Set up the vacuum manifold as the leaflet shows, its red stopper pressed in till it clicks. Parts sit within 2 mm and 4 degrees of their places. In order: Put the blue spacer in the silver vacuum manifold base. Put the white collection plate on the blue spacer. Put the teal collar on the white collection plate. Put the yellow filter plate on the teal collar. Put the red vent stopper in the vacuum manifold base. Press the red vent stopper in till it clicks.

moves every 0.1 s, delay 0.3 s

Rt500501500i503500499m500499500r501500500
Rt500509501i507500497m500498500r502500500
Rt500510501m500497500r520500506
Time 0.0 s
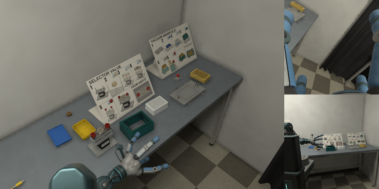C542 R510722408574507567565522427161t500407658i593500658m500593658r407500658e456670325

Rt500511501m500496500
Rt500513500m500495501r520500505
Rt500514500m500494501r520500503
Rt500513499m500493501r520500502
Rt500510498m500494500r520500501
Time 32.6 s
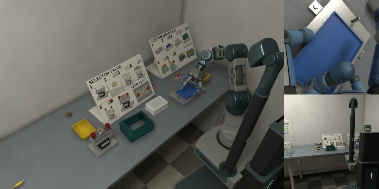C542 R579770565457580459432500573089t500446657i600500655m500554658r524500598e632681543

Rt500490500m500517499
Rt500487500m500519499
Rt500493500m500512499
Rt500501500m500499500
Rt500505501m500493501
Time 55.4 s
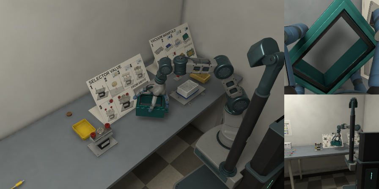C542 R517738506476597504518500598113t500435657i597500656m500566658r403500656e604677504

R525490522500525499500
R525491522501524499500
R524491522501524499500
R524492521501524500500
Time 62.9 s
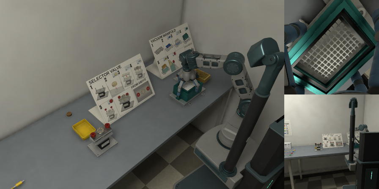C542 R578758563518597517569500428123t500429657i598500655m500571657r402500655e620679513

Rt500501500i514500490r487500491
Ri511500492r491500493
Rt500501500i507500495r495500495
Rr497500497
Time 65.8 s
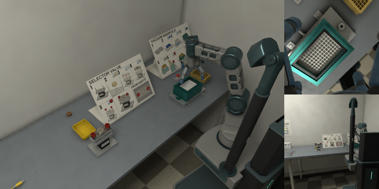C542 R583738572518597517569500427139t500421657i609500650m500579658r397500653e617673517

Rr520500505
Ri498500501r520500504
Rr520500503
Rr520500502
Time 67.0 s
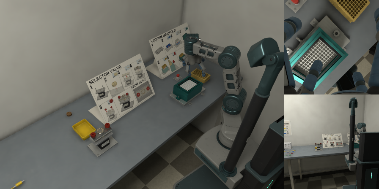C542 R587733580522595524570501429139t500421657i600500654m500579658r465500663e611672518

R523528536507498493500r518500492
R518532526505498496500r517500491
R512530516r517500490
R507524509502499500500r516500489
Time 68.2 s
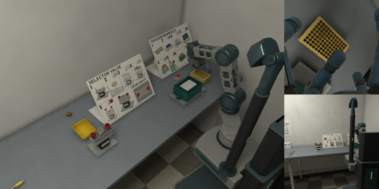C542 R603750604536585539573500432139t500421657i600500654m500579658r519500632e612673525

R502508501r502500494
R504517503r501500494
R506526506r501500494
R507531508r501500494
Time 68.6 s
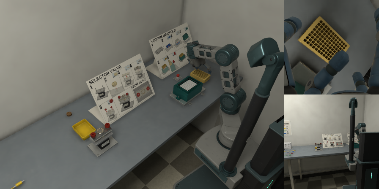C542 R603750604536585539573500432139t500421657i600500654m500579658r523500624e613674525

R507530507r501500494
R506526505r501500494
R504519504r500500494
R503513504r500500494
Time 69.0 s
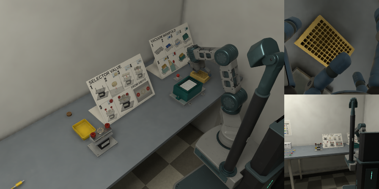C542 R606761607536585539573500432139t500421657i600500654m500579658r524500617e612676529

R502508502r500500494
R501504501r500500494
R500502500r500500494
R500501500r499500494
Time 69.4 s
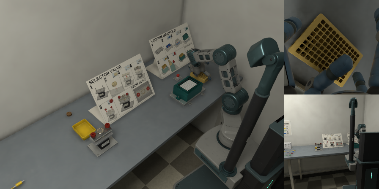C542 R608769609536585539573500432139t500421657i600500654m500579658r525500610e612678532

Rr499500494
R500500500r499500494
hold
hold
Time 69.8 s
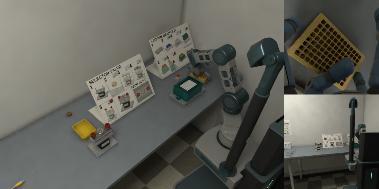C542 R608770609536585539573500432139t500421657i600500654m500579658r524500603e612678532

Rt500511500m500492500
hold
Rm500492500
Rm500494500
Rt500502500m500493500
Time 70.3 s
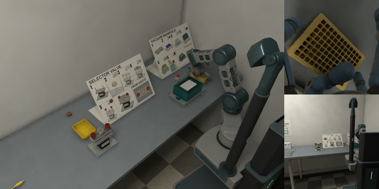C542 R608770609536585539573500432130t500426658i600500654m500576658r523500598e612678532

Rt500503500m500491499
Rt500504500m500490499
Rt500505500m500488499
Rt500507500m500487500
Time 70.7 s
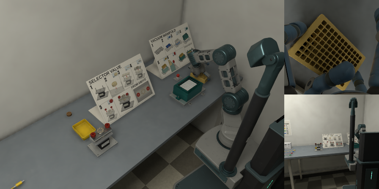C542 R608770609536585539573500432122t500431657i600500654m500571657r523500598e612678532

Rt500509501m500487501
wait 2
R500492500
R500483500
R499474498500499500500
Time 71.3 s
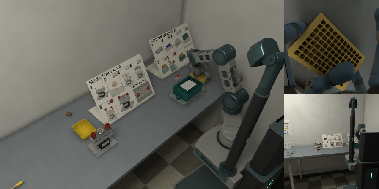C542 R608770609536585539573500432120t500431657i600500654m500570657r523500598e612678532

R498467496500496500500
R494462489500490500500
R489460481500483500500
R486463475500477499500
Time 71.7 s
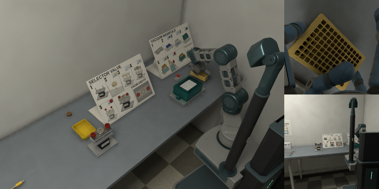C542 R607762608535585539574500433120t500431658i600500654m500570657r523500598e614675528

R485468472499474499500
R484473471499473500500
R483477470499472500500
R482481470499471500500e538499476
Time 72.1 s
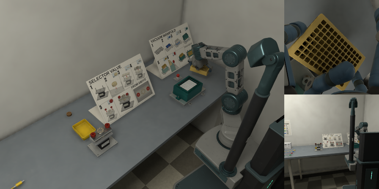C542 R602746600523585548590500456120t500431658i600500654m500570657r523500598e625669514

R482485470499471500500
R483488470499472501500
R482491470499472501500
R482495471499471500500
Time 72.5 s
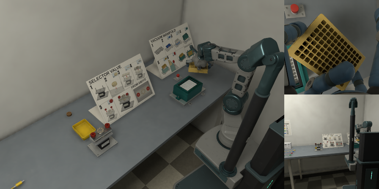C542 R594736588502585553600500496120t500431658i600500654m500570657r523500598e641668502

R483498471499471500500
R482505471499471500500
R483513472498473500500
R487519479498480501500
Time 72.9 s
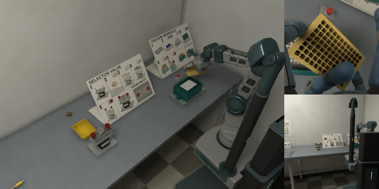C542 R586733575481585549593500537120t500431658i600500654m500570657r523500598e652670495

R492522487499487501500
R497521494499493501500
R499517498
R500512499
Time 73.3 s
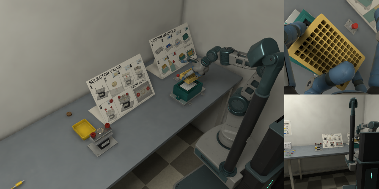C542 R580739565466585539575500566120t500431658i600500654m500570657r523500598e655670493

R500508500
R500504500
R500502500
hold
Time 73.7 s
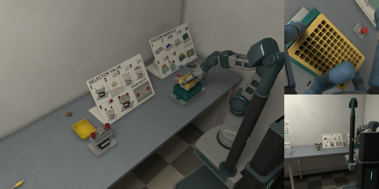C542 R579745564464585537573501569120t500431658i600500654m500570657r523500598e654670493

hold
hold
R500500500
R499501500
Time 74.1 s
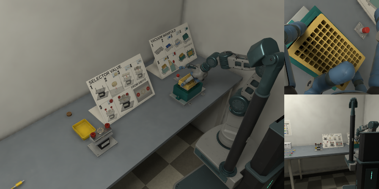C542 R579746564464585537573501569120t500431658i600500654m500570657r523500598e654670493

R498502500
R499503500
R500504500
R501505499
R500505499
R500504500501500500500
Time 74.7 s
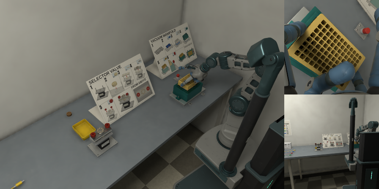C542 R579748564464585537573501569120t500431658i600500654m500570657r523500598e654669494

R500503500
hold
hold
Rt500494500i509500495m500509500
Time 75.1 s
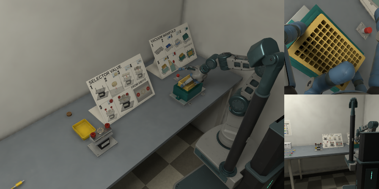C542 R579750564464585538573500569120t500431658i600500654m500570657r523500598e653669494

Rt500490499i518500489m500510499
Rt500487499i517500489m500512499
Rt500496499i515500489m500509499
Rt500504500i510500491m500502500
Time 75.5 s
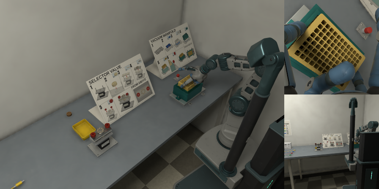C542 R579750564464585538573501569129t500427658i607500651m500574657r523500598e653669494

Rt500507501i509500492m500498501
Rt500505501
hold
hold
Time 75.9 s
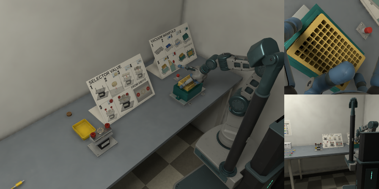C542 R579750564464585538573500569137t500425657i623500639m500581657r523500598e653669494

R500489500t500501500
R499479500
R495477502500499500500
R489481507501496501500
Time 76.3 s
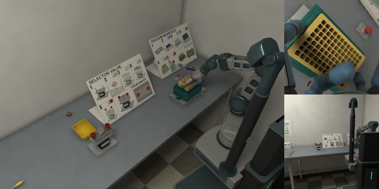C542 R579748564464585538573500569133t500427658i626500636m500579657r523500598e654670494

R478484518501490502500
R469488529502484502500
R471495540503479503500
R480501546503476504500
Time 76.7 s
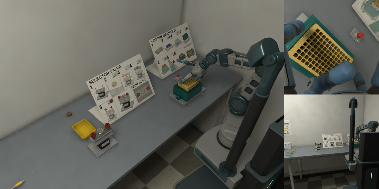C542 R574739567460584536568501574132t500428658i626500636m500579657r523500598e651669495

R497507550502476506500
R510513551502476506500
R522518548502478506500
R528520542501481505500
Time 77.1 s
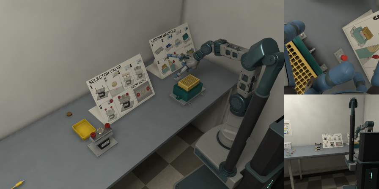C542 R565739585447581523540500592132t500428658i626500636m500579657r523500598e639669514

R525520531501487504500
R516517520501492503500e510521530
R507512510500496502500e506514517
R503508505
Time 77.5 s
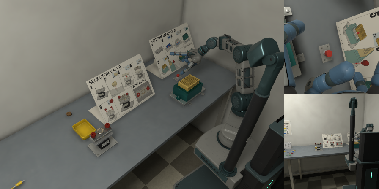C542 R575747602437577508513500599132t500428658i626500636m500579657r523500598e640679537

R500505503500500500500
R499502500
R499501500
hold
